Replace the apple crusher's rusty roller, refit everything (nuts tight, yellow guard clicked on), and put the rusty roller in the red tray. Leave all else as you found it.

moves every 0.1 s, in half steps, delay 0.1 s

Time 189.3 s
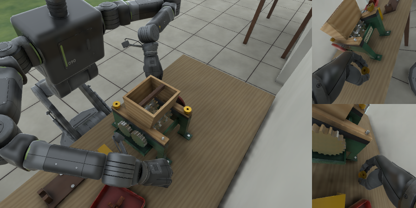C549 R505656306500600500593500536019t515529624i524562625m506563625r490540560l479540555e408602309 L498648408500600500481500598019t515471624i523436625m505438625r490460560l479460554e524599506

R499416502r500501497l500501498e501464503 L494390494500478500500
R499414502e504462505 L495408489502464501500e507440457
R499412502e506462506 L492432483502446501500r500499498l500499499e513434434
R499414502500498500500t501521493r499501499l500501499e509462508 L491452477500432500500e511432416
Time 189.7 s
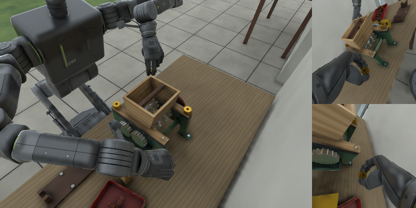C549 R505641306500600500593500536019t515529624i524562625m506563625r491541557l479541552e408595309 L498627407500600500467500595019t515471624i523436625m505438625r490459558l478459552e524588501

R499422509500492500500e513470509 L489474473500416500500e508428387
R502432518500484500500e520474513 L488486471500404500500r499498499l500500499
R504448529500474500500r500502499e528482516 L488494468501396498500
R508462539500462500500e537490517 L487498465501394498500e456396357
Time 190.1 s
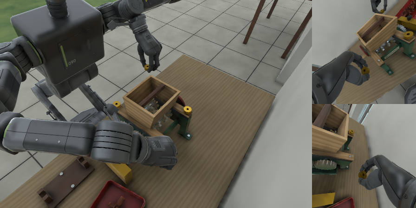C549 R506626307500600500591500541019t515529624i524561625m506563625r490542556l478542551e410588311 L496621403499600500424499565019t515471624i523436625m505438625r490458556l478458551e526575482

R510478550500452500500e546500521 L488500468501392498500e425378375
R510490560500444500500e556506528 L490500469501390498500e403380389
R511496565500440500500e561506534 L490498469501390498500e399404399
R511500565500440500500e564506538 L490500469498392499500e417444405
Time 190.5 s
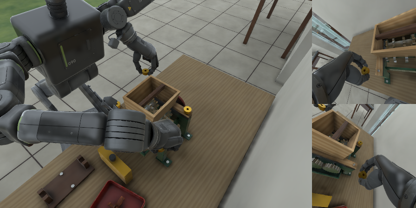C549 R508621316500600500575500566019t515529624i524561625m506563625r490543556l478542551e418587315 L494621396500600500400500498019t515471624i523436625m505438625r489457556l478458551e513553457

R510508553500452500500 L491502470498398499500e443482413
R506514538500466500500 L491508474500410500500e456498425
R504520522500480500500 L492518483500438500500e465498448
R500522514500490500500 L494528491500466500500e477502466
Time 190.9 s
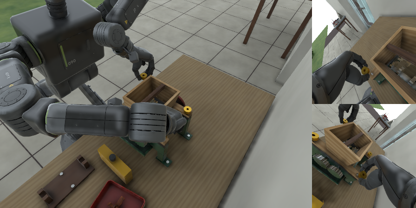C549 R510623327501600500548500588019t515529624i524561625m506563625r490543556l478542551e428589321 L492622389500600500428500431019t515471624i523436625m505438625r489457556l478458551e498546438

R498514506 L498522499500488500500
hold
R499498502500500500500
hold
